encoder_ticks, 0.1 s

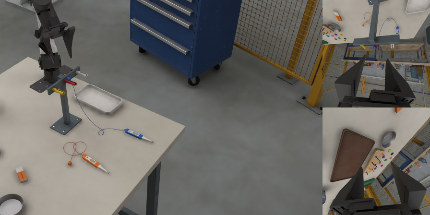R joints -10 -37 137 39 83 36, 306 -298 126, 66 0 -75, 53 72 46, 75. L joints 38 -20 91 66 104 10, 297 157 281, 67 -21 -71, 35 93 5, 56. Camera 1182 -608 1062, -41 64 -65, 82 57 5
1930,1624,3611,2494,2996,2462,75,2481,1820,3089,2797,3233,2167,56

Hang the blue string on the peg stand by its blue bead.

1930,1624,3611,2494,2996,2462,75,2492,1795,3084,2827,3239,2175,56
